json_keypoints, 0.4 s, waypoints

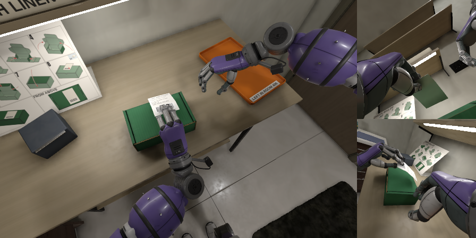R 508 -175 1028, -7 31 -95, 49 84 23, 37, tips 15 21 124, 21 72 126, 4 73 125, -13 73 121. L 482 -4 1048, 99 -1 -14, -14 0 -99, 0, tips 15 -40 123, 24 -51 125, 6 -52 124, -10 -43 56. Base. Camera 213 61 1500, 44 -17 -88, -39 -92 -1
{"right": {"points": [516.4, -211.8, 1141.9, 493.9, -198.9, 1021.4, 521.9, -151.4, 1034.5], "thumb": [14.7, 20.7, 124.3], "index": [21.2, 72.3, 125.7], "middle": [3.8, 72.5, 125.2], "ring": [-12.7, 73.1, 121.1]}, "left": {"points": [363.6, -3.4, 1064.2, 481.1, -4.4, 1037.9, 483.8, -4.5, 1057.7], "thumb": [15.0, -40.4, 123.5], "index": [23.8, -50.9, 125.4], "middle": [5.8, -52.2, 124.5], "ring": [-10.2, -42.8, 55.9]}, "base": [0.0, 0.0, 0.000]}

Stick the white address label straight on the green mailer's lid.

{"right": {"points": [519.0, -188.1, 1145.1, 507.9, -200.9, 1023.0, 521.6, -146.3, 1029.2], "thumb": [14.7, 20.8, 124.3], "index": [21.1, 72.8, 125.2], "middle": [3.8, 72.6, 124.9], "ring": [-12.6, 73.6, 121.0]}, "left": {"points": [363.5, -3.5, 1064.2, 481.0, -4.5, 1037.9, 483.7, -4.6, 1057.7], "thumb": [16.2, -49.2, 120.4], "index": [21.8, -43.9, 122.4], "middle": [5.8, -49.2, 123.5], "ring": [-10.1, -42.0, 56.4]}, "base": [0.0, -0.1, 0.000]}
